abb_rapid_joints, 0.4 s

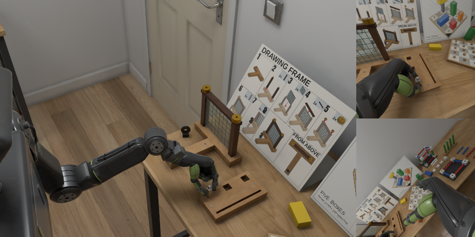R joints 9 72 9 130 -114 56 -69, 470 -268 349, 46 81 -37, 78 -57 -27, 96, tips 15 -12 123, 21 106 124, 4 106 125, -13 107 122, -28 104 102. L joints 13 13 -2 102 32 -68 29, 532 169 56, 11 -56 -82, -98 -19 0, 8, tips 15 -30 124, 16 -63 125, 6 -43 74, -10 -40 66, -21 -39 60. Torso joints 443. Base. Camera 199 -535 1052, 24 70 -68, 94 -33 -1
T_ROB_R: MoveAbsJ [9.0,72.1,9.1,130.5,-114.0,55.6,-68.6], vmax, fine, tool0;
T_ROB_R: g_MoveTo 96.0;
T_ROB_R: Set_thumb [14.9,-12.0,123.1];
T_ROB_R: Set_index [21.1,105.6,124.2];
T_ROB_R: Set_middle [3.9,106.3,125.3];
T_ROB_R: Set_ring [-12.5,106.7,121.6];
T_ROB_R: Set_little [-28.1,104.4,102.2];
T_ROB_L: MoveAbsJ [13.1,13.2,-2.2,101.8,31.7,-67.6,28.6], vmax, fine, tool0;
T_ROB_L: g_MoveTo 8.2;
T_ROB_L: Set_thumb [15.0,-29.9,124.1];
T_ROB_L: Set_index [15.5,-62.9,125.3];
T_ROB_L: Set_middle [6.3,-43.4,74.2];
T_ROB_L: Set_ring [-9.6,-40.1,66.1];
T_ROB_L: Set_little [-20.7,-39.3,59.6];
Set_torso [443.5];
Set_base [0.0,0.0,0.0];

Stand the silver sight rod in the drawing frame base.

T_ROB_L: MoveAbsJ [13.1,13.3,-2.1,101.9,31.7,-67.6,28.7], vmax, fine, tool0;
T_ROB_L: g_MoveTo 0.0;
T_ROB_L: Set_thumb [15.2,-35.8,124.1];
T_ROB_L: Set_index [16.1,-56.0,125.4];
T_ROB_L: Set_middle [6.2,-43.8,74.6];
T_ROB_L: Set_ring [-9.7,-40.2,65.4];
T_ROB_L: Set_little [-21.3,-39.3,59.8];
